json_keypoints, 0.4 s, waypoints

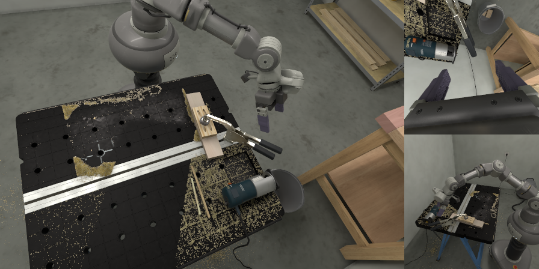R 669 -278 232, 50 -9 -86, 18 98 0, 94. Camera 554 -780 823, -8 48 -87, 89 43 16
{"arm": {"points": [609.9, -266.7, 335.7, 658.9, -333.6, 231.9, 679.8, -221.6, 232.1]}}

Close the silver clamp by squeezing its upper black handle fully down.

{"arm": {"points": [600.5, -264.2, 349.8, 648.4, -331.6, 245.8, 670.7, -219.8, 246.2]}}
